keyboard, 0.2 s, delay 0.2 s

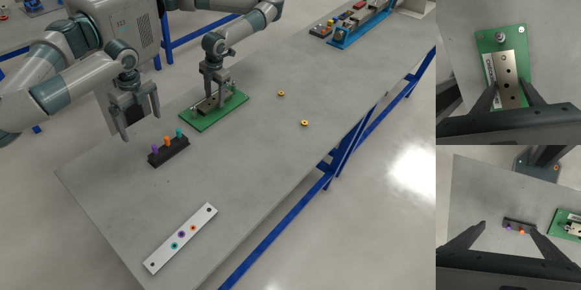R -254 674 676, 0 100 0, 63 0 78, 128. L -17 800 954, 0 100 0, 70 0 -71, 66. Base. Camera 843, 0 75 66, 100 0 0

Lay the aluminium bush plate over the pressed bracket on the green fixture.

R> d12 f8 s24 e7 x45 L> d4 r19 s1
